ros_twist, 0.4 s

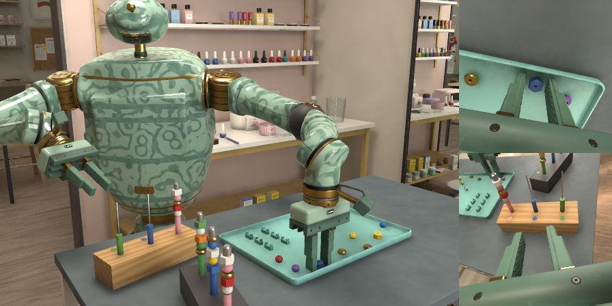R 554 25 141, 39 77 -50, 89 -45 1, 30. L 604 466 17, -1 0 -100, 65 -76 -1, 28. Base. Camera 1378 374 410, -97 -9 -23, -9 100 -1

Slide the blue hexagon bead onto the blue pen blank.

right_twist: {linear: {x: 0.000, y: 0.000, z: 0.000}, angular: {x: 0.00, y: 0.00, z: 0.00}}
right_gripper: {position: 0.030}
left_twist: {linear: {x: 0.000, y: 0.000, z: 0.000}, angular: {x: 0.00, y: 0.00, z: 0.00}}
left_gripper: {position: 0.000}
cmd_vel: {linear: {x: 0.000, y: 0.000}, angular: {z: 0.000}}
